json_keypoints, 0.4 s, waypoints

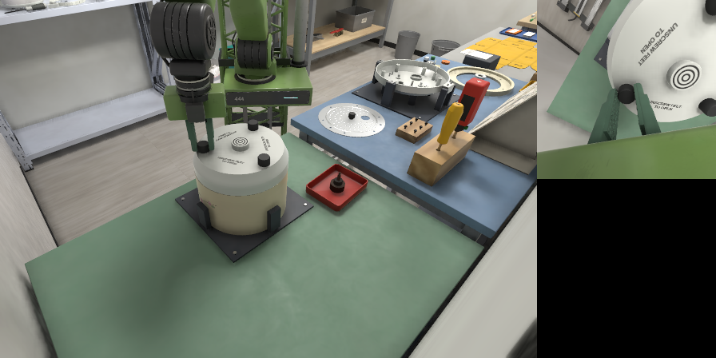R 774 -124 178, 0 0 -100, -7 100 0, 24. Base. Camera 1347 -14 585, -75 4 -66, 5 100 0
{"arm": {"points": [774.5, -123.6, 298.3, 775.8, -145.6, 178.3, 772.5, -101.5, 178.4]}, "base": [0.0, 0.0, 0.000]}

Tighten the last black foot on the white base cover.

{"arm": {"points": [774.6, -123.2, 299.2, 781.9, -151.8, 179.1, 766.5, -94.6, 179.2]}, "base": [-0.4, 0.3, -0.001]}
